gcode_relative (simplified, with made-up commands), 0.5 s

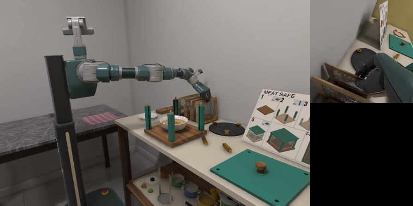R 767 -344 155, 31 0 -95, 0 -100 0, 4, tips 15 36 125, 24 55 126, 6 55 126, -10 40 66, -21 39 60. Base. Camera -255 -1238 476, 54 81 -24, 82 -56 -5

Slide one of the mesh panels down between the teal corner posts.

G91 G1 X-0.2 Y0.6 Z13.7 A0.0 B0.0 C0.0 S0.0
M100 (thumb) 1.8 16.6 -7.2
M100 (index) -1.5 -5.0 -3.5
M100 (middle) 0.1 -5.8 -3.8
M100 (ring) 0.1 -0.2 -5.1
M100 (little) 1.1 1.2 -4.5
